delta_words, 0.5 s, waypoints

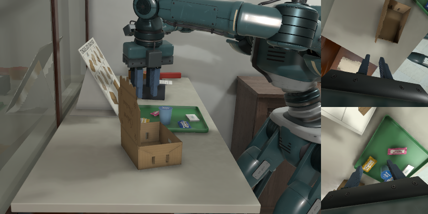R -59 329 1339, 0 100 -1, 64 0 77, 70. L -25 225 854, -2 99 14, 92 -4 39, 27. Base. Camera 471, 1 29 96, 100 -4 0

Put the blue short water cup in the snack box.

R right 2 up 1 near 1 tipaway 0 L right 2 up 1 near 1 tipaway 0 B446551485
